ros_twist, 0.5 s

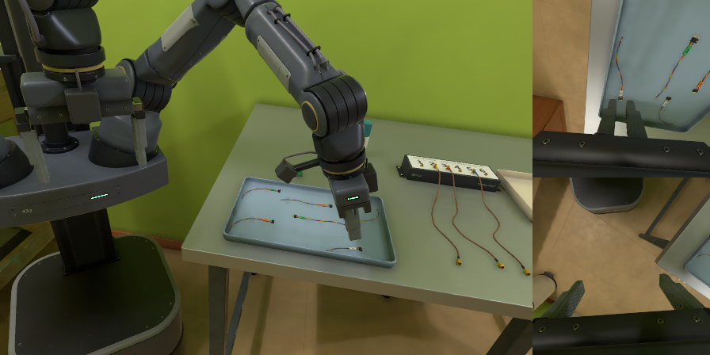R 441 56 169, 0 0 -100, 0 100 0, 110. L 600 417 51, 16 29 -94, -87 49 0, 13. Camera 899 42 416, -72 46 -53, 50 86 8

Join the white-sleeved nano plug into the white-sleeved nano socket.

right_twist: {linear: {x: 0.000, y: 0.000, z: 0.000}, angular: {x: 0.00, y: 0.00, z: 0.00}}
right_gripper: {position: 0.110}
left_twist: {linear: {x: 0.009, y: 0.014, z: -0.056}, angular: {x: 0.05, y: -0.04, z: 0.00}}
left_gripper: {position: 0.013}
